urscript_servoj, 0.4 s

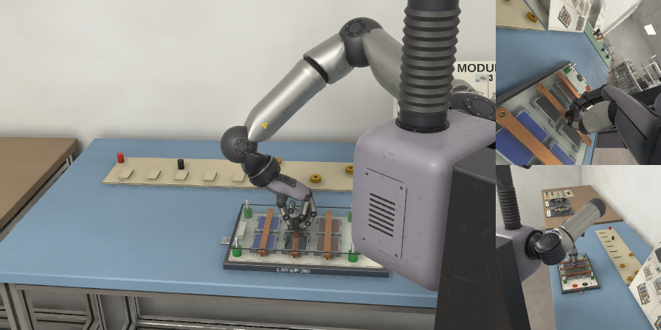R joints 112 16 51 103 126 90 25, 359 -69 56, -3 -2 -100, -74 -67 4, 11, tips 13 27 105, 20 51 105, 5 51 106, -9 36 46. Torso joints 793. Base. Camera -361 642 694, 69 -57 -45, -65 -75 -5
servoj([1.9501, 0.2871, 0.8837, 1.7917, 2.2040, 1.5656, 0.4375])
rq_move(219)
set_thumb([0.013, 0.027, 0.105])
set_index([0.020, 0.051, 0.105])
set_middle([0.005, 0.051, 0.106])
set_ring([-0.009, 0.036, 0.046])
set_torso([0.793])
set_base([0.000, 0.000, 0.0000])

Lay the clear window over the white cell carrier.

servoj([1.9486, 0.2859, 0.8837, 1.7905, 2.2044, 1.5651, 0.4374])
rq_move(179)
set_thumb([0.013, 0.020, 0.105])
set_index([0.020, 0.059, 0.105])
set_middle([0.005, 0.058, 0.106])
set_ring([-0.009, 0.035, 0.048])
set_base([0.000, 0.000, -0.0001])
